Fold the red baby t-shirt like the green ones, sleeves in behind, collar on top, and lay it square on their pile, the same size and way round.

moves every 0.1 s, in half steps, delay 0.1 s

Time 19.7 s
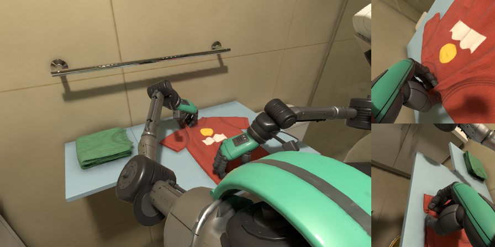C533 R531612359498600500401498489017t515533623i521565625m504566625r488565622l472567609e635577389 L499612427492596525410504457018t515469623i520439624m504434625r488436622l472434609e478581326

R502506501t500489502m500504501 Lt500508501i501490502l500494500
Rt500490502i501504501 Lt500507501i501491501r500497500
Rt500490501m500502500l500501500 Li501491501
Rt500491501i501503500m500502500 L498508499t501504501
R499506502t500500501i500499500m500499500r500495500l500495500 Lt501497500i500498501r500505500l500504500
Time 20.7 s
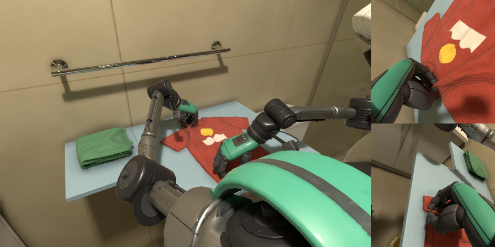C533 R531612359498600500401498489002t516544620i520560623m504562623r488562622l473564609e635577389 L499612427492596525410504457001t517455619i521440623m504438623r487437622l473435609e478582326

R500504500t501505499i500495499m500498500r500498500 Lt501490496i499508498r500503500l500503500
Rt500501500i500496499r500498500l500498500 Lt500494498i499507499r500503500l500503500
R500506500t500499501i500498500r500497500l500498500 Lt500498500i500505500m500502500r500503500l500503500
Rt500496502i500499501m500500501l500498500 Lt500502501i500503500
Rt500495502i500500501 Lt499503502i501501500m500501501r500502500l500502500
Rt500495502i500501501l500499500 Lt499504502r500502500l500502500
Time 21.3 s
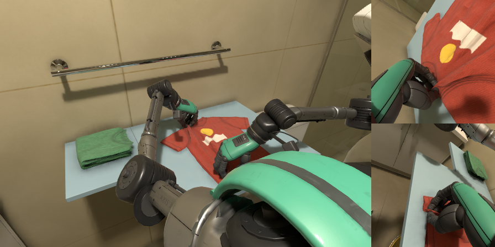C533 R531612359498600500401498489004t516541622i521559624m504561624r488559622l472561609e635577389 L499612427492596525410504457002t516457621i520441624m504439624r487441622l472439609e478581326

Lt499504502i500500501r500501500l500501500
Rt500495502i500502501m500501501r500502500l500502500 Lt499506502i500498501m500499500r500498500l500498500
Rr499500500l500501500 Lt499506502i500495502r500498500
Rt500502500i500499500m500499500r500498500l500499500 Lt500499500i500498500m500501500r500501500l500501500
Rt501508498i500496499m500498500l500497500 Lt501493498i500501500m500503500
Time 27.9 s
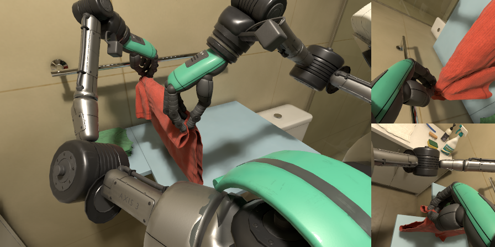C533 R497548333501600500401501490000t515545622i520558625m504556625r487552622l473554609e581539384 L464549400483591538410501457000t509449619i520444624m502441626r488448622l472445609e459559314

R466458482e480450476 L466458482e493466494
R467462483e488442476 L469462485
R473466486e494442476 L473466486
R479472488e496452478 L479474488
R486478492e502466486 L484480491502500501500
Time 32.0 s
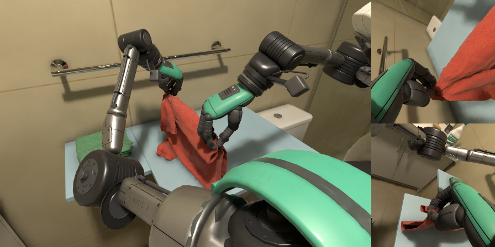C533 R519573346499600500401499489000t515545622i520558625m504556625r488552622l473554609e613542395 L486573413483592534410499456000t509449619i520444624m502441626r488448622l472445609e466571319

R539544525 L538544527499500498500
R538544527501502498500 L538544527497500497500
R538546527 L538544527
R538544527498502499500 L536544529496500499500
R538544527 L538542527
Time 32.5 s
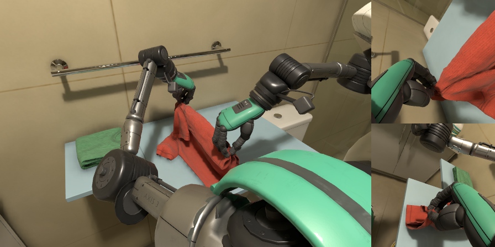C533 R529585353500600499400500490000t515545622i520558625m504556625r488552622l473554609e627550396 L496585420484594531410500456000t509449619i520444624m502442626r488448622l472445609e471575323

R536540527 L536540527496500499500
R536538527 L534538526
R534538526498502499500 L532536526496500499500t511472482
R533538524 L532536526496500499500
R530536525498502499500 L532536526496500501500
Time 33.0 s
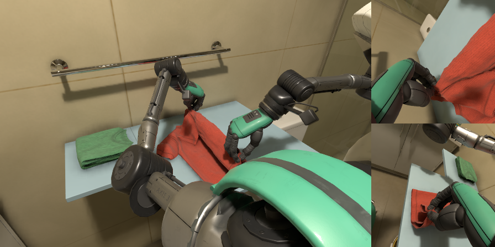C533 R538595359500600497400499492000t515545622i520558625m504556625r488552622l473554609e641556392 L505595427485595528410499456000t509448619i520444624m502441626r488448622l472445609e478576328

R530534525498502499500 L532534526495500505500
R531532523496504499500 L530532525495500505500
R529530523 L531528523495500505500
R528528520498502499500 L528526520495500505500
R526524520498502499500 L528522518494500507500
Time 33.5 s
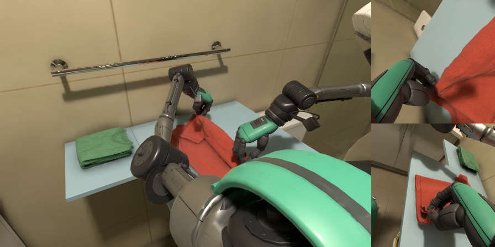C533 R546604366500600495400500494000t515545622i520558625m504556625r488552622l473554609e652559388 L513604433481596522410492456000t509448619i520444624m502441626r488448622l472445609e487575335

R526520518498502499500 L526520518496500505500
R524516517498502499500 L527516516498500506500
R525516515498502499500 L525516515498500506500
R523514513498504499500e527492485 L523512513498500506500
R518510509e519480491 L518510511499500504500
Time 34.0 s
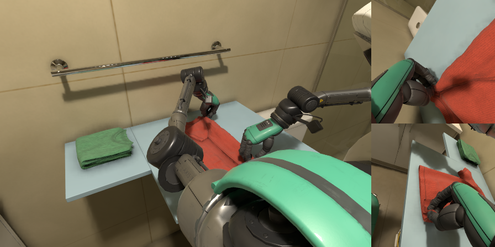C533 R551608370500600493400500496000t515545622i520558625m504556625r488552622l473554609e660559383 L519608437477595520411487456000t509448619i520444624m502441626r488448622l472445609e494572339

R510504507e514478496 L512506508499500502500
R505502505e507488498
Re504496499
hold
hold
hold
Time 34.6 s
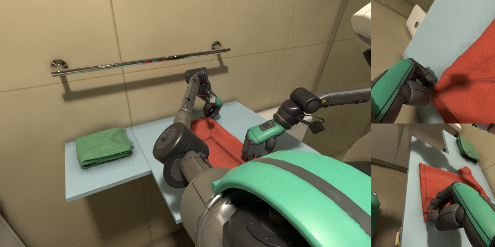C533 R553609371500600493400500497000t515545622i520558625m504556625r488552622l473554609e661556383 L520609438476595520411486456000t509448619i520444624m502441626r488448622l472445609e496572340

hold
L500500500498500501500
hold
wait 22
R501498498499500502500 Lt511473483
Rt505531482i500477490m501490495 Lt510479488i500516493m502513494
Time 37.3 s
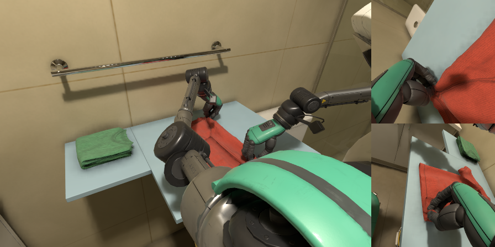C533 R553609371500600493400499497000t515545622i520558625m504556625r488552622l473554609e661556383 L520609438475595519411485456000t509448619i520444624m502441626r488448622l472445609e497571340

R501500498500500500500t502514494i500487496m501495498r500503500l499503500 Lt509485492i500513495m502511495l500501500
Rt501495501i501497499m500501500r500506500l500506500e499492502 L502498501t508489495i500511496m502509496r500499500l500499500
Rt501491503i502500500m500502501r500506500l500506500 Lt506501501i499505499m502506497r500497500l500497500
Rt500490502m500502500r500505500l500505500 Lt505513505i499499501m502502499r500494500l500494500
Rt500492502i501501500r500502500 Lt505516505i499497501m501501499
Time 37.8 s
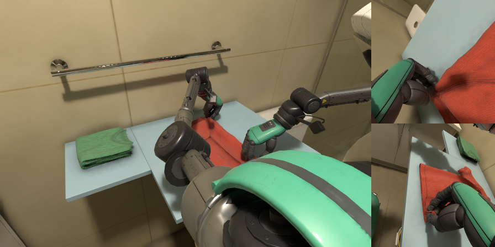C533 R553609371500600493400499497008t515535625i521558625m504558625r488559622l472560609e661555383 L520609438475595518411485456000t511455622i521443625m504441626r488444622l472442609e497571341

Rt500497500 Lt506517505m501501498r500496500
Rt501500500i500501500l500501500 Lt504511502m500501499r500499500
Rt500498499i500504500m500504500r500504500l500504500 Lt501507500i500495500m500496499r500495500l500495500
R500498500t500501500i500501500m500501500r500501500l500501500 Lt499500500i500497500m500498500r500499500l500498500
Rt500495500i500506500m500506500r500506500l500506500 L500498500t499503500i499492500m500493501r500494500l500494500e494494500
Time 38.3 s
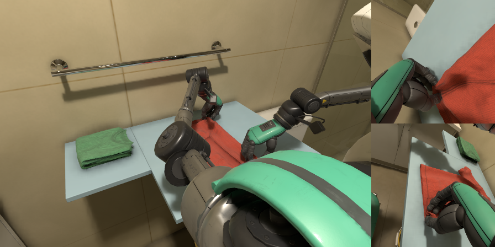C533 R553609371500600493400499497013t515533624i521560625m504561625r487561622l472563609e661555383 L520609438475595518411485456015t516469624i521439625m504440625r487439622l472437609e497571341

Rt500499500i500501500m500501500r500501500l500501500 Lt499500500i500498500m500498501r500498500l500498500e494490500
R500498500t500493500i500507500m500506500r500506500l500506500 L500496500t500506500i500494500m500493500r500492500l500493500
Rt500498500i500502500m500501500r500501500l500501500 Lt500501500i501500500m500499500r500498500l500499500
R500498500t500494500i500506500m500506500r500506500l500506500e498492501 L502498499t500506500i500496500m500494500r500494500l500494500
R500496500498500499500t500499500i500502500m500502500r500502500l500501500e498492501 L502498501t500501500i500499500m500499500r500499500l500499500
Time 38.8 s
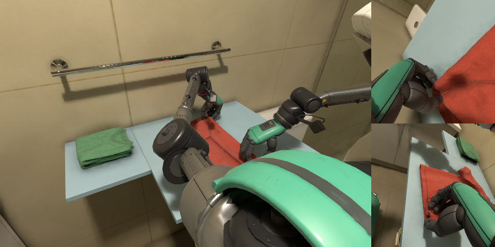C533 R553609371500600493400499497025t515527624i521567625m504567625r487567622l472569609e661554383 L521609438475595518411485456026t515473625i521433625m504433625r487432622l472430609e496569341

Rt500494500i500506500m500506500r500506500l500506500e498492501 Lt500506500i500495500m500494500r500495500l500494500
R500498500t500493500i500507500m500507500r500507500l500507500 L500496500t500507500i500493500m500493500r500494500l500493500
R498492501 L501492498499500498500i500494500m500494500
R498486501500502500500 L501486498
R498478501500504500500 L501478498501500498500
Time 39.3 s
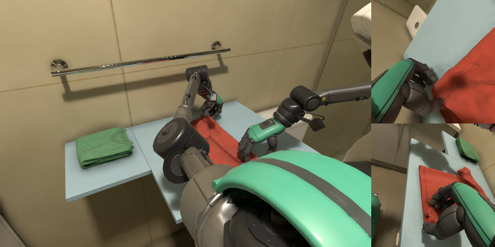C533 R553607371500600492400500497040t515520624i521574625m504574625r487575622l472577609e661553383 L521607438476595518411486457040t515480625i521426625m504426625r487426622l472423609e496569341

R496472501500506500500 L499470498501500496500
R494466500500506500500 L497462495501500496500
R494464500500506500500 L498462493501500496500
R492466500500506500500 L498464493501500496500
R492470498 L498468493499500496500
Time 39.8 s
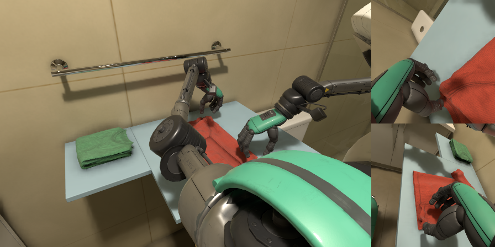C533 R551599371499600492400500502040t515519624i521575625m504575625r487575622l472577609e660550384 L521599437479596519411489456040t515480625i521426625m504426625r487425622l472423609e494567341

R491476495 L494474490499500496500
R487482494 L487480486499500496500
R478486490502498501500 L474484476499500496500
R471486486504496501500 L462484466499500496500
R464488482504494499500e454486522 L452484457500500494500
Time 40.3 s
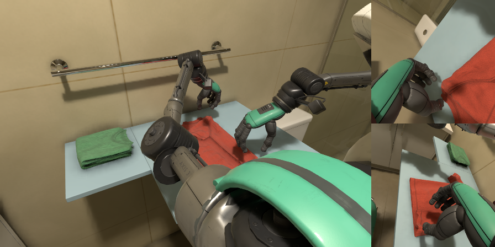C533 R547594369499600493400499501040t515519624i521575625m504575625r487575622l472577609e655549387 L516593432483597519410492457040t515480625i521426625m504426625r487425622l472423609e488568338

R458488478502494499500e452482524 L443482451498500493500
R455488475502492501500 L434486446497500495500
R453488474504492501500 L431484443497500495500
R453490474504490501500 L429488441497498495500e445512453
R451490476504492501500 L431488441497500495500e447508452
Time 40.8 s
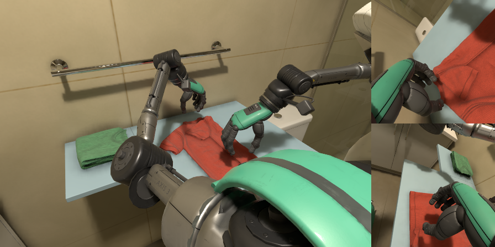C533 R534591363500600497400500493040t515519624i521575625m504575625r487575622l472577609e641545393 L498589417488598517410497456040t515480625i521426625m504426625r487425622l472423609e474572326

R455492475504492501500 L433490444497500495500
R456492477504492501500 L435490449497500495500
R462492481502492501500 L445492453497500495500
R469494483502494501500 L453492460497500497500
R477496487502496501500 L465494469
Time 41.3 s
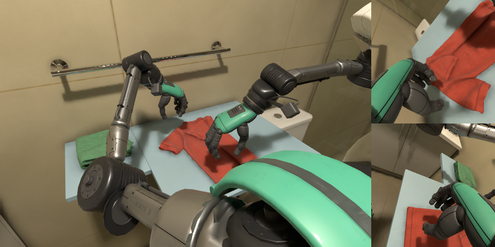C533 R524590358500600499401500487040t515519624i521575625m504575625r487575622l472577609e627544395 L484587404492598516410499456040t515480625i521426625m504426625r487425622l472423609e464574316

R486498492 L476496481498500499500
R493498496 L486498490
hold
hold
R501504498500498500500t500501500i500499500m500499500r500499500l501499500 L503504497499500498500i500501500l500501500
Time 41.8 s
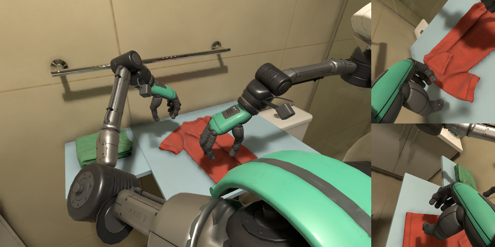C533 R523590357500600499401500487040t515519624i521575625m504575625r487575622l472577609e624543395 L481587403492599515410499456040t515480625i521426625m504426625r487425622l472423609e463574313

R499510496t500503500i500497500m500497500r500497500l501498500 L502512492497500497500t500498500i500502500m500502500r500502500l500502500
R500518494t501505500i500498500m500499500l500497500 L501522488497500497500t500494500i500503500m500501500
R500524492t501513498i499494499m500498500r500496500l500496500 L502528484495500495500t500497500m500502500r500502500l500502500
R501530490501500502500t500502500i500497500m500497500r500497500e498504499 L503534480493500494500t500495499i500503500m500502500r500502500l500502500
R499532489t500508498i500495499r500497500l500497500e496506501 L503536480493500494500t501490498i500506499m500504499r500502500l500503500
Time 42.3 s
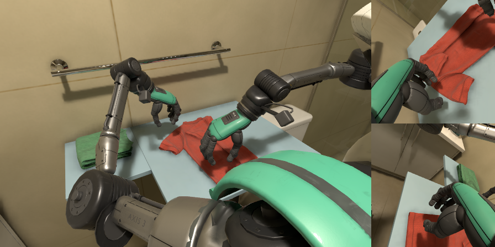C533 R522595356500600500401500486027t516529624i521569625m504572625r487571622l472573609e624545396 L482593399496599511410501456033t515476624i521429625m504428625r487428622l472426609e462578311

R500532492t499497501i500500501 L505536483495500496500t500499500i500501500m500501500r500502500
R502532492t500502500i500499500 L504534487495500496500t500503501m500501500
R499524496t501509498i500495499m500497499 L502528492
R499524496500498500500t500497500i500499500m500499500 L502528494
R501524498 L502528494498500499500t500501500
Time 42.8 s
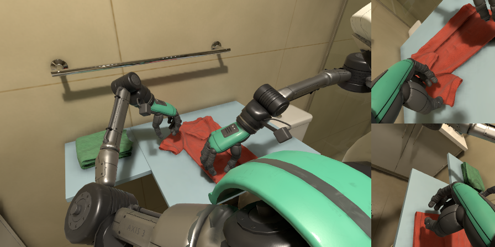C533 R522602354499600500401499485019t516533623i521565625m504568625r487569622l472571609e623548396 L483601396498600508410502456031t515476625i521430625m504430625r487430622l472428609e462582307

R501524498i500503501 L502528494
R500522500t500497501 L501524496
R501520498 L501522498
R501514498 L501516498
R501508498499500502500 L501510498
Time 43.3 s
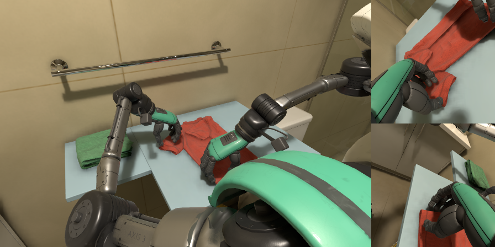C533 R522608354499600500401499485028t515525624i521568626m504569625r487569622l472571609e622551396 L483608395498600507410502456032t515476625i521430625m504430625r487430622l472428609e463584306

R500504500
hold
L500500500
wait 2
R500502500 L502502501
R500504500 L502504501
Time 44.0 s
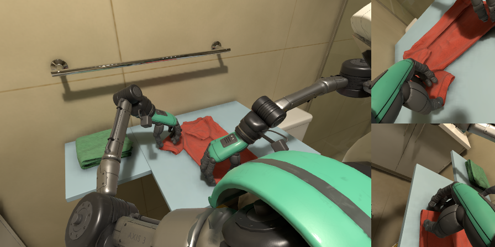C533 R522608354498600500401498485028t515525624i521568626m504569625r487569622l472571609e623552396 L483608395498600507410502456032t515476625i521430625m504430625r487430622l472428609e463585305

R501506498 L500506500
R501506498 L500508500
R501506498 L500508500
R500506500 L500506500
R500506500 L500506500
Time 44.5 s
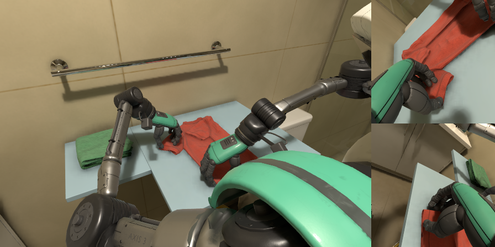C533 R522610354499600500401499485028t515525624i521568626m504569625r487569622l472571609e623552396 L483610395498600507410502456032t515476625i521430625m504430625r487430622l472428609e463585305

R500506500 L500506500
R500506500 L500506500
R500506500 L500506500
R500506500 L500506500
R500508500 L500508500
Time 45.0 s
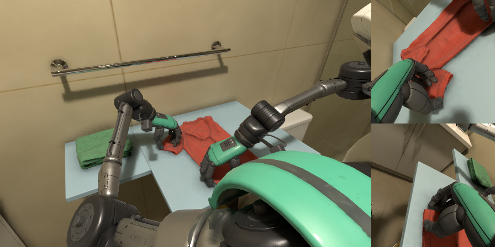C533 R522611353498600500401498485028t515526624i521568626m504569625r487569622l472571609e622553396 L483611395498600507410502456031t515476624i521430625m504430625r487430622l472428609e463586305

L500508500499500498500
R500506500
hold
hold
R499504502t501502500i500498500r500496500l500496500 Lt501497500i500501500r500504500l501504500
Rt501509498i500495499m500498500r500494500l500494500 Lt502489498i500505499m500502500r500506500l501506500
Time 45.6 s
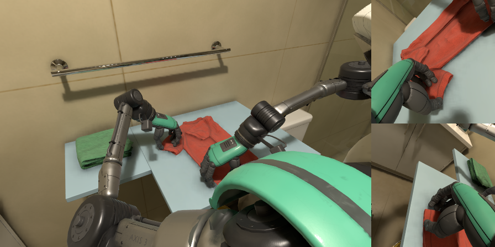C533 R522611353499600500401499485028t514526624i521568626m504569625r487569622l472571609e622553396 L483611395499600507410502456032t514476624i521430625m504430625r487430622l472428609e463586305

Rt502515496i500492498m500497499 L499506502t502481495i500509498m500505499
Rt502515496i500493498m500496499l500497500 Lt502481495i500510498m500505499r500503500l500503500
R500504500t502517494i499491497m500495498r500498500l500498500 L500504500500500500500t502482494i500510497m500506498r500502500l500502500
Rt501511497m500496499r500498500l500498500 L499504498t501491497i500507498r500503500l500503500
R500502500t500505499r500498500l500498500 L499504498t500499500i500503500m500503500r500504500l500503500
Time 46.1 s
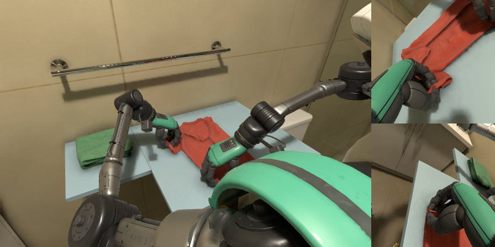C533 R522612354499600500401499485003t516543619i521559623m504564624r487563622l472564609e622554396 L483612395499600507410502456002t516455619i521441623m504436623r487436622l473434609e463586305

R500502500t500500501i500498500r500498500l500498500 L498504499t500504502i500501501m500500501l500503500
R500504500t500497502i500499501m500499501r500497500l500497500 L500506500t499506503i500500501r500502500
Rt499495502i501500501m500500501 Lt499506503i500499501m500500501r500502500l500503500
R500506500t499494502r500498500 Lt499506502i500498501r500502500
Rr500498500l501498500 L498508499r500502500l500502500
R500506500t500494502r500499500l501499500 Lt500504501r500501500
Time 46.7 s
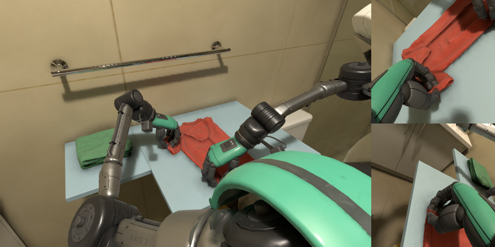C533 R522612353498600500401498485004t516541621i521558624m504562624r488559622l472560609e623554396 L483612395499600507410502456007t515461622i521442624m504438625r487441622l472440609e463586305

Rt499493503i500503501m500500501r500502500l500502500 Lt500506501i500496501m500499500r500498500l500498500
Rt499493503m500501501r500502500l500502500 Lt500507502i500496502m500500501r500496500l500495500
Rt500498501i500500501m500499500r500499500l500499500 L498506499t500507502i500495502r500496500l500496500
Rt501504499i500496499m500498499 Lt500505502m500499501r500499500l500499500
R501506502t501502499r500497500 Lt501497500i500499500m500501500r500504500l500505500
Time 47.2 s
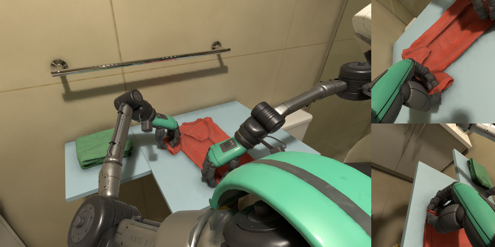C533 R522612353498600500401498485005t515540622i521559625m504561625r487558622l472560609e622554396 L483612395499600507410502456013t515466624i521440625m504438625r487438622l472436609e463586305

Rt501507498i500495498m500497499l500499500 Lt501490498i500504499m500503499r500505500
Rt501508497i499495498 Lt502484495i500507498m500505498
Rt502516494i499491497m500495499 Lt503476490i500513496m500507497r500502500l500502500
Rt503522489i499487495m500494498 Lt503479490i499512496m500507498r500502500
Rt505530482i499481492m500492496l500499500 Lt504472484i499517493m500507497l500502500
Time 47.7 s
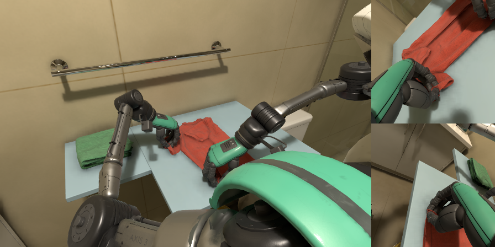C533 R523612353498600500401498485000t516543621i521558624m504559624r487557622l472559609e623554396 L483612395499600507410502456000t515456621i521443624m504445623r487444622l472442609e463586305

Rt505530482m500491496r500498500l500498500 L498508499t505473485m501506498r500502500
Rt505532481i499479491 Lt506469481i499521491m501507497r500502500l500502500
Rt506533480i500478490m501490496 Lt506468480i498522490m501508497r500502500l500502500
Rt506533479i499477490r500498500l500499500 Lr500502500
R500506500m501491496l500498500 Lt506467479i499523489m500509496
Ll500501500
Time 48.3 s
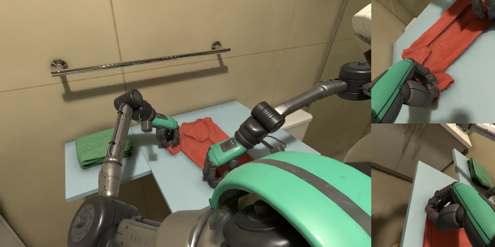C533 R522612353498600500401498485000t516547620i524556624m504556623r487554622l472557609e623554396 L483612395499600507410503456000t515454621i522443625m505445624r487447622l472444609e463586305

Rt505531480i496478490m501490496r500499500 L500508500r500501500
Li498524489l500501500
Rr500499500l500499500 Lm501509496
Rt506532480i497477489r500499500
R499508502m500489495 Lt506467479r500501500l501501500
Ri497476489r500499500l500499500 L498508499
hold
Rm501488494r500499500
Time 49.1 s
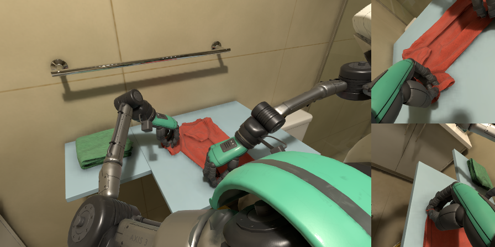C533 R522612353498600500401498485000t515549620i522556625m504557625r487551622l472553609e623554396 L483612395499600507410503456000t515454621i522443625m505446624r487449622l473447609e463586305

Ri497476488
Rt506531479 Lt506467479
Lm501510496
hold
Li498525489
Lm500510495
Lt506466479r500501500l500501500
L498508501t507465478i499525488
hold
L499506502m500510495
R501506502 L499502502
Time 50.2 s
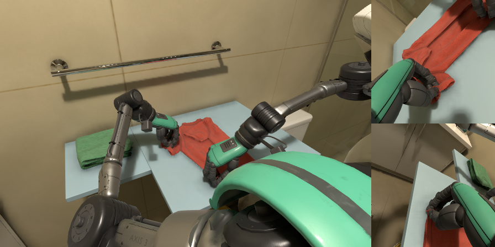C533 R522612353498600500401498485000t515549620i522556625m504557625r487551622l472553609e623554396 L483611395499600507410503456000t515454622i521443625m505446624r487449622l473447609e463586305

R501502502501502498500 L501496502
R501498502 L503488505
R501494502 L507478506
R502488501 L507472504
R502486501 L509470505501500498500
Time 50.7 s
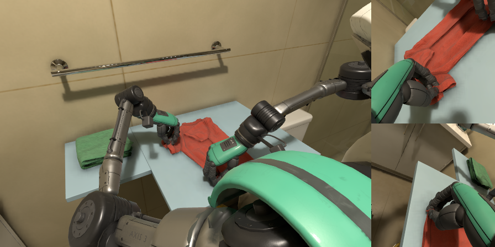C533 R523611354499600500401499486000t515549620i522556625m504557625r487551622l472553609e623553396 L484608396499600507410502456000t515454622i521443626m504446624r487450622l473447609e463585307

R502488501 L509470505
R502488501 L510472507500500500500
R502488501 L512474508
R504488501 L516476509499500504500
R506488502 L520474510498500506500
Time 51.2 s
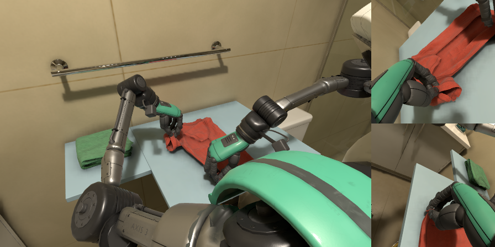C533 R523608354499600500401499486000t515549620i522556625m504557625r487551622l472553609e624551396 L487601398499600507410502456000t515454622i521443626m504446624r487450622l473447609e464582310

R507488504499502502500 L523474513496500505500
R507488504 L525474515496500507500
R507490504501500504500 L525480515495500509500
R507492504 L527486514497500510500
R509496505499500504500 L525492513498500508500
